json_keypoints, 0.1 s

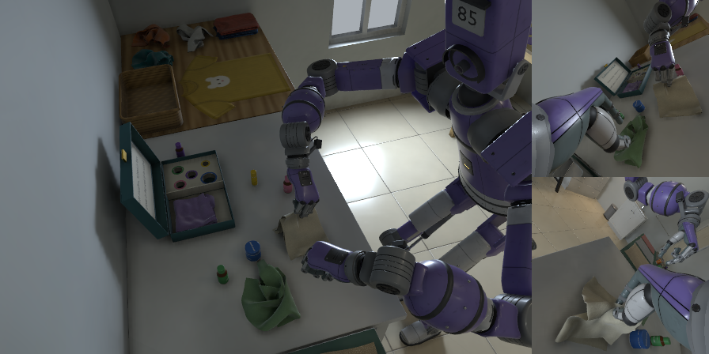R 509 -34 91, 26 5 -97, -14 99 2, 0, tips 14 36 123, 17 51 124, 7 44 64, -10 43 57. L 549 194 173, 17 -20 -97, -62 74 -26, 14, tips 15 -27 124, 15 -67 125, 6 -44 74, -10 -40 66. Base. Camera 750 624 971, -15 -68 -72, -96 27 -5
{"right": {"points": [478.2, -40.3, 206.5, 510.3, -43.6, 90.5, 507.5, -23.8, 90.9], "thumb": [14.2, 36.4, 123.3], "index": [16.8, 51.5, 123.9], "middle": [6.8, 44.1, 64.3], "ring": [-9.9, 42.9, 57.1]}, "left": {"points": [529.1, 217.4, 289.2, 538.5, 206.3, 168.9, 559.5, 181.0, 177.7], "thumb": [15.3, -26.6, 124.3], "index": [15.1, -67.3, 125.0], "middle": [6.3, -43.9, 74.3], "ring": [-9.8, -40.0, 65.9]}, "base": [0.0, 0.0, 0.000]}

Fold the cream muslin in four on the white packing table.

{"right": {"points": [479.0, -40.4, 221.7, 510.6, -44.6, 105.6, 507.8, -24.8, 105.9], "thumb": [16.0, 40.5, 122.1], "index": [17.2, 49.0, 122.6], "middle": [6.7, 44.1, 64.4], "ring": [-9.8, 42.1, 56.8]}, "left": {"points": [529.1, 217.3, 289.0, 538.6, 206.1, 168.7, 559.4, 181.1, 177.4], "thumb": [15.4, -26.7, 124.3], "index": [14.9, -67.6, 125.1], "middle": [6.2, -44.0, 74.5], "ring": [-9.9, -39.9, 66.0]}, "base": [0.2, 0.0, 0.000]}
